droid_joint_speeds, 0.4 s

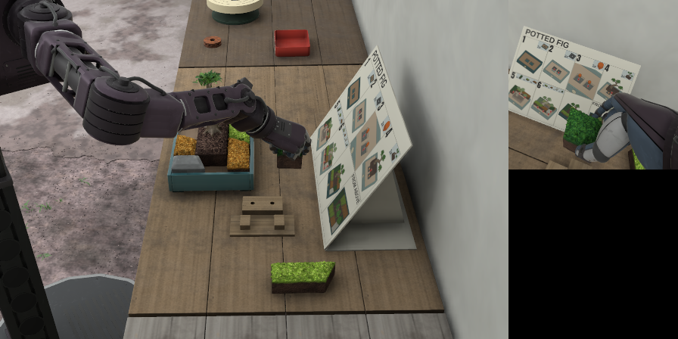R joints 83 92 -105 112 45 -37 90, 451 -402 190, 25 32 -91, 80 -60 0, 30, tips 13 10 105, 13 67 105, 5 38 52, -9 36 47, -18 35 43. Torso joints 721. Base. Camera -154 -1326 957, 39 70 -59, 86 -50 -2

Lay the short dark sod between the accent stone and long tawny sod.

[-0.17, 0.05, 0.10, -0.02, 1.35, 0.42, -2.03, 0.82, 0.000, 0.000, 0.000, 0.000, 0.000, 0.000, 0.000, 0.000, 0.000, 0.000, 0.000, 0.000, 0.000, 0.000, 0.000, 0.000, 0.000, 0.000, 0.000]
